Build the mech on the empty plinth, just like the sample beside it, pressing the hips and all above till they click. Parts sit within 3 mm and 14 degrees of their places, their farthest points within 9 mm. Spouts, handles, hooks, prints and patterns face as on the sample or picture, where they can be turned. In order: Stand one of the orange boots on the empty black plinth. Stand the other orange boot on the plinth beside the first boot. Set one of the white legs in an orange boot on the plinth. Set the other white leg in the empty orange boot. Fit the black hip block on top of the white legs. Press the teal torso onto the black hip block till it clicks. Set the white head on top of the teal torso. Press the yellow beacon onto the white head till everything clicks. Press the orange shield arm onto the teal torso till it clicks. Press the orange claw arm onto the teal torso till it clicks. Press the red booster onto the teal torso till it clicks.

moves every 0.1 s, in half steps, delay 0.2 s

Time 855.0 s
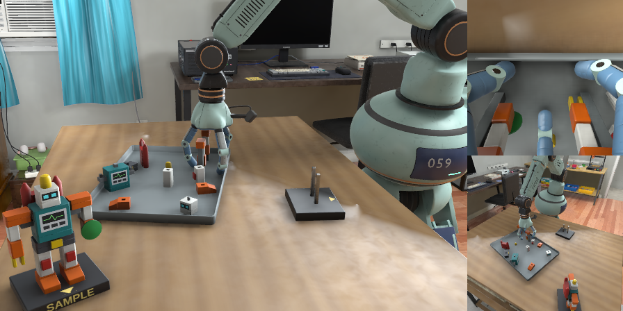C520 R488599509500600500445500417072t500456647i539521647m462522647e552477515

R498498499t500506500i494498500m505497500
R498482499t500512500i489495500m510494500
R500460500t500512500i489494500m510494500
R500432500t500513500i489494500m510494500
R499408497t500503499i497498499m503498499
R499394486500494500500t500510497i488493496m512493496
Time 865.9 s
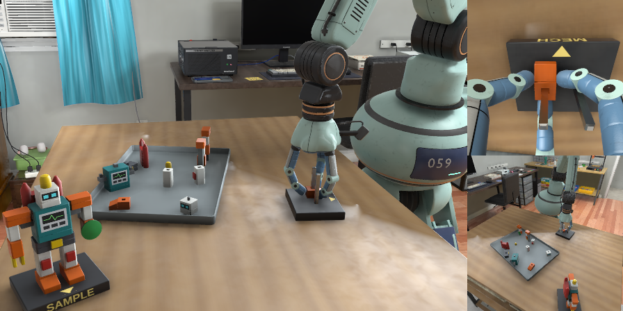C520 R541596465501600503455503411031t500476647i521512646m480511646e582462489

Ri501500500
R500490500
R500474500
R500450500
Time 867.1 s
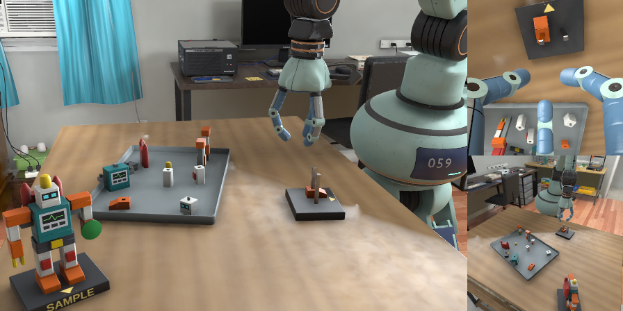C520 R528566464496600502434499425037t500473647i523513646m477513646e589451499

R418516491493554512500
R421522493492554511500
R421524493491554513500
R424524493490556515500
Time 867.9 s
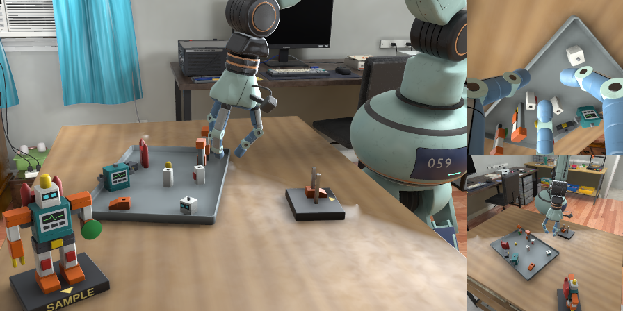C520 R493575461479598499402479498037t500473647i523513646m477513646e571466495

R424524493483554511500
R421526493480552512500
R421526493480550512500
R420528492481548510500
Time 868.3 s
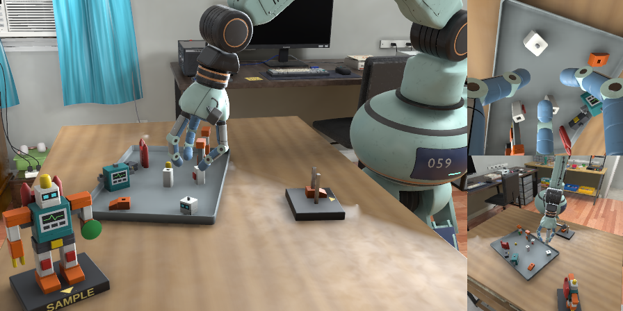C520 R476580459471596496411474539037t500473647i523513646m477513646e562477494

R416530491482546508500
R417532493482542508500
R421532493484534507500
R435530494489524508500
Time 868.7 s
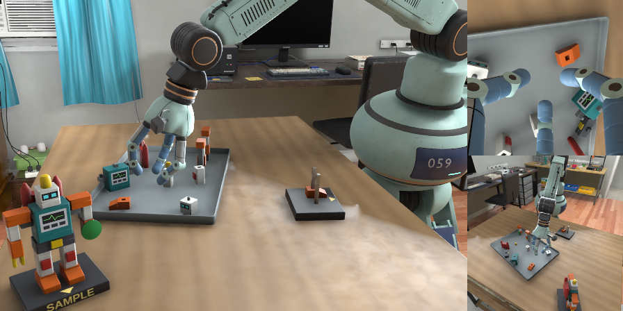C520 R458586458464593495432477570037t500473647i523513646m477513646e553492494

R455526494493512505500
R477518496496504503500
R491508500
hold
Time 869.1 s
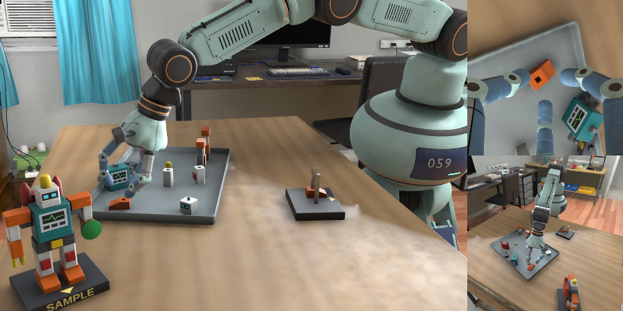C520 R447591457460592494442480579037t500473647i523513646m477513646e547507495

hold
hold
Rt500502500i496498500m502499500
hold
hold
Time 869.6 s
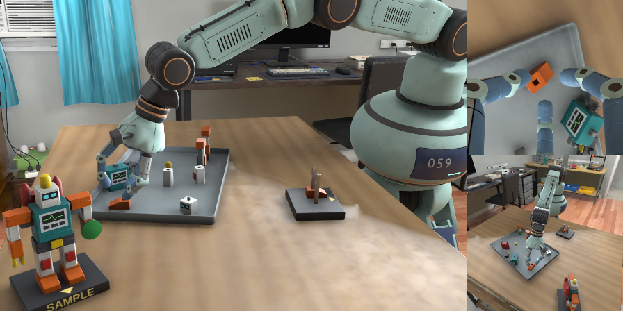C520 R447591457460591494442480579037t500474647i523513646m477513646e547507495

hold
hold
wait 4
R498516499500504500500
R496530500500506500500
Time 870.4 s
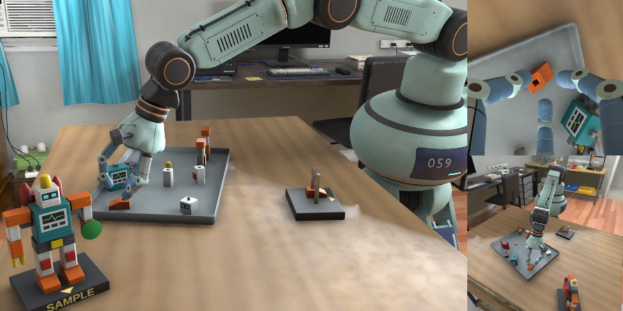C520 R447591457460591494442480579032t500475647i519511646m479512646e547507495

R498530499
R500520500
hold
R500502500
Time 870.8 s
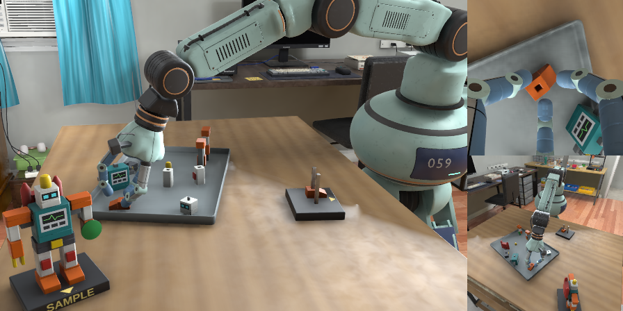C520 R447597457460591495444480580032t500475647i519511646m479512646e546512495

hold
hold
Rt500507500m506496500
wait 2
Rt500505500m505497500
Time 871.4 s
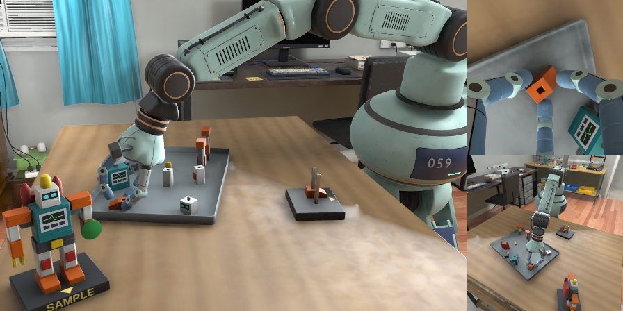C520 R447597457460591495444480580028t500478647i519511646m481511646e546512495

Rt500507499m507495499
Rt500509497m508493498
Rt500510496m509491497
Rt500510494m509488494
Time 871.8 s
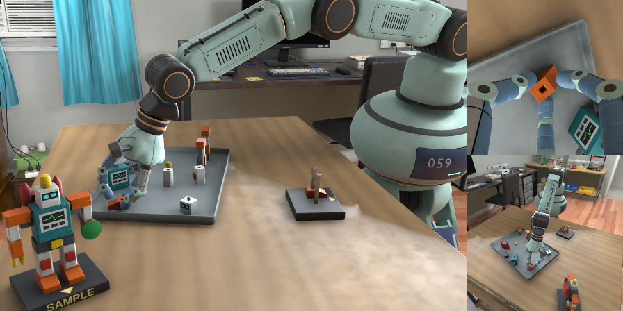C520 R447597457460591495444480580025t500482648i519511646m483512648e546512495

Rt500510494m508486494
hold
hold
hold
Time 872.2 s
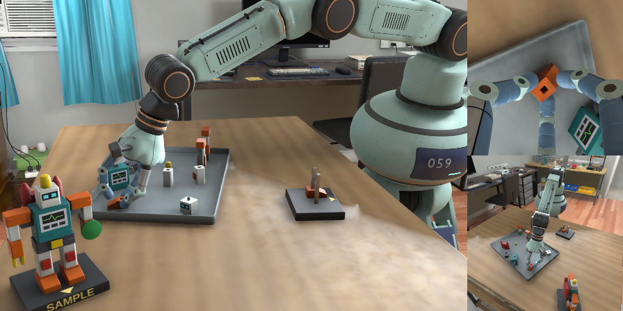C520 R447597457460591495444480580024t500483646i519511646m484512648e546512495

R509486500
R522474501501496498500
R544468499507482495500
R562470500514466492500
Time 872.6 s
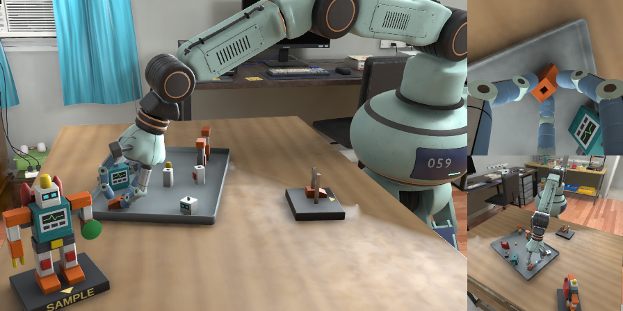C520 R448595457460591495443480580024t500483646i519511646m484512649e548507495

R569472499517454489500
R571476500518448487500
R568480501519444486500
R565480502518440485500
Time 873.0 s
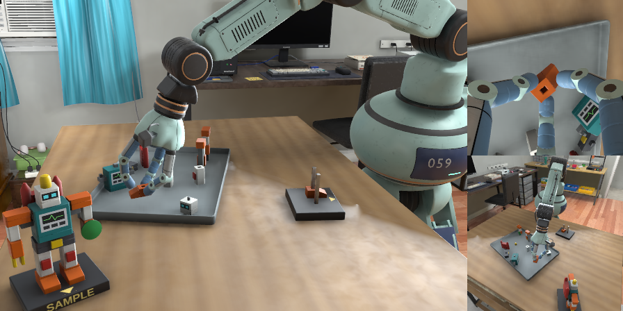C520 R461589456467594494423477559024t500483646i519511646m483512649e554491493

R563482502516438484500
R561482501513438484500
R557484500510436485500
R557484500510434485500
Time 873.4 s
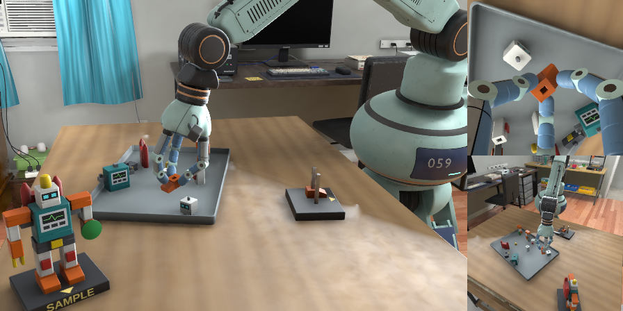C520 R476585457480598494403481516024t500483646i519511646m483512649e559483494

R556484499509434484500
R555486500506434485500
R554486502501434485500
R555486500500434484500
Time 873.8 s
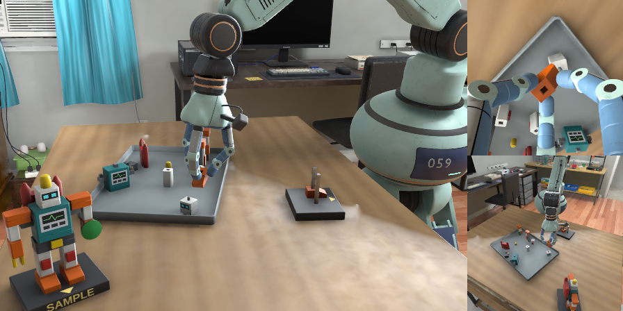C520 R489582457493600494406491467024t500483646i519511646m483512649e562477494

R555484500500434484500
R553486499497436485500
R555486500494436485500
R556484501492434486500
